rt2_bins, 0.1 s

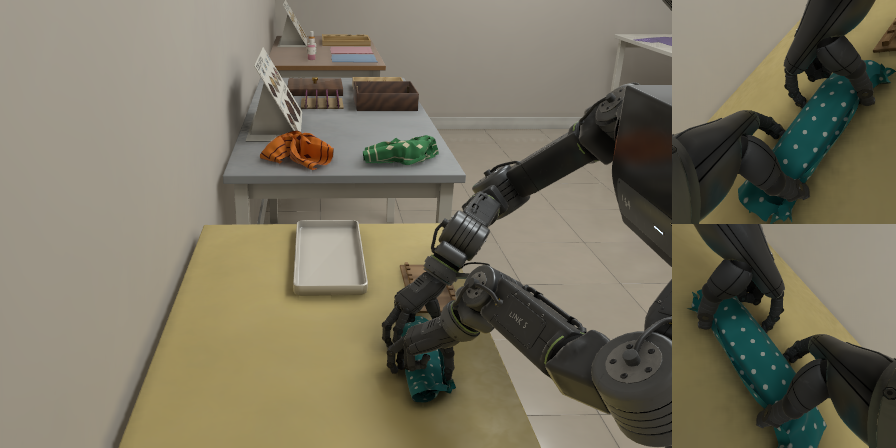R 464 -47 11, -2 7 -100, 94 35 1, 73, tips 13 -4 104, 19 78 105, 5 87 104, -8 34 55, -18 32 50. L 464 49 11, -1 -7 -100, -94 34 -1, 70, tips 13 0 105, 19 -78 105, 6 -86 104, -8 -34 56, -18 -33 50. Base. Camera 635 969 663, -3 -92 -39, -100 3 1

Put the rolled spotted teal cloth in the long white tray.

0 128 128 128 128 128 128 95 128 131 128 128 125 128 128 126 128 128 128 128 128 128 128 128 128 128 128 128 128 103 128 125 128 128 131 128 128 130 128 128 128 128 128 128 128 128 128 128
